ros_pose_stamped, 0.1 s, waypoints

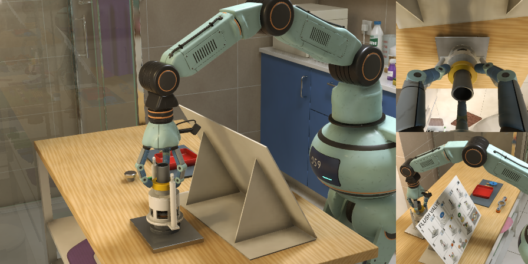R 641 121 143, 0 0 -100, 50 87 0, 54, tips 0 -34 146, 31 18 146, -31 18 147. Base. Camera 1096 1405 695, -37 -88 -30, -92 40 -2
pose: {position: {x: 0.6414, y: 0.1205, z: 0.1430}, orientation: {x: 0.257, y: 0.966, z: 0.000, w: 0.001}}
gripper: {position: 0.0537}
thumb: {thumb_x: 0.0000, thumb_y: -0.0338, thumb_z: 0.1464}
index: {index_x: 0.0308, index_y: 0.0177, index_z: 0.1463}
middle: {middle_x: -0.0305, middle_y: 0.0175, middle_z: 0.1467}
base: {forward: 0.0000, left: 0.0000, turn_left: 0.000}

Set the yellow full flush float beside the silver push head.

pose: {position: {x: 0.6415, y: 0.1206, z: 0.1428}, orientation: {x: 0.261, y: 0.965, z: 0.001, w: 0.001}}
gripper: {position: 0.0378}
thumb: {thumb_x: 0.0000, thumb_y: -0.0228, thumb_z: 0.1434}
index: {index_x: 0.0172, index_y: 0.0102, index_z: 0.1427}
middle: {middle_x: -0.0171, middle_y: 0.0099, middle_z: 0.1421}
base: {forward: 0.0003, left: -0.0006, turn_left: -0.001}
